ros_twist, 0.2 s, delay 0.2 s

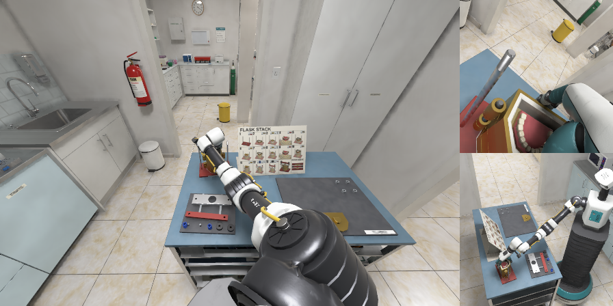R 580 -567 977, 2 0 -100, 73 -68 1, 93, tips 15 -7 124, 24 103 125, 6 99 126, -10 43 56, -22 42 51. Base. Head -51 38. Camera 48 -73 1558, 50 -61 -62, -77 -63 0

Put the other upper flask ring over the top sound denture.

twist: {linear: {x: -0.003, y: 0.001, z: 0.100}, angular: {x: 0.00, y: 0.00, z: 0.00}}
gripper: {position: 0.094}
thumb: {thumb_x: 0.000, thumb_y: 0.000, thumb_z: 0.000}
index: {index_x: 0.000, index_y: 0.000, index_z: 0.000}
middle: {middle_x: 0.000, middle_y: 0.000, middle_z: 0.000}
ring: {ring_x: 0.000, ring_y: 0.000, ring_z: 0.000}
little: {little_x: 0.000, little_y: 0.000, little_z: 0.000}
cmd_vel: {linear: {x: 0.000, y: 0.000}, angular: {z: 0.00}}
head: {pan: 0.00, tilt: 0.00}
